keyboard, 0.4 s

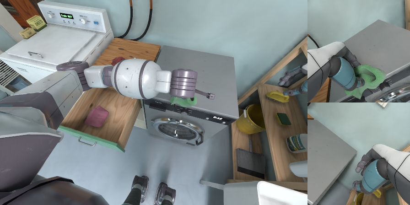R 583 411 332, 1 99 17, 12 -17 98, 27, tips 21 34 153, 30 82 154, 6 82 154. L 164 506 371, 7 100 7, -30 8 -95, 11, tips 20 -35 154, 30 -68 155, 6 -66 154. Base. Head 17 58. Camera 1492, 0 85 52, 100 0 0

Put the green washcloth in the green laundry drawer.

R> x1 L> a56 f2 w9 k2 j2 x11
